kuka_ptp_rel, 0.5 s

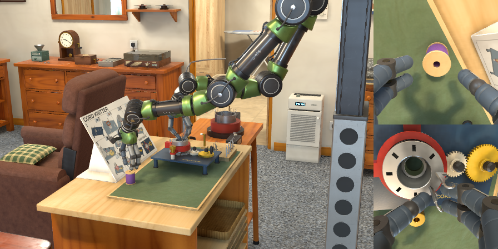R joints -26 20 79 -11 -72 -157, 566 7 149, -19 -1 -98, -98 -7 19, 11, tips 0 -15 146, 12 14 147, -12 14 147. L joints 6 33 48 30 -54 127, 700 249 94, -3 2 -100, 82 -57 -3, 52, tips 0 35 146, 12 -34 147, -12 -34 147. Torso joints 804. Base. Camera -162 1936 795, 33 -90 -28, -94 -34 -1

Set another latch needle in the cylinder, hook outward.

R: PTP_REL {A1 0.44, A2 -0.73, A3 7.85, A4 -1.64, A5 -7.95, A6 3.30}
R: GRIP(13.7)
R: SET_thumb({thumb_x 0.0, thumb_y -1.2, thumb_z 0.0})
R: SET_middle({middle_x 0.0, middle_y 1.2, middle_z 0.6})
L: GRIP(52.0)
